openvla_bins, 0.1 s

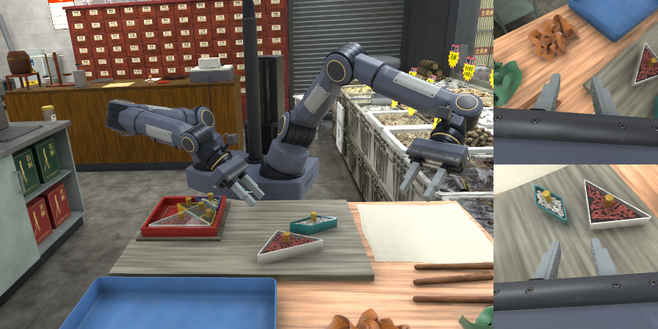R 22 87 1003, 70 70 -12, -47 32 -82, 40. L 352 55 788, -59 76 -27, -64 -23 74, 40. Camera 538, -5 -94 -34

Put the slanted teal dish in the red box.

147 128 126 128 122 126 92 128 128 128 128 128 128 94
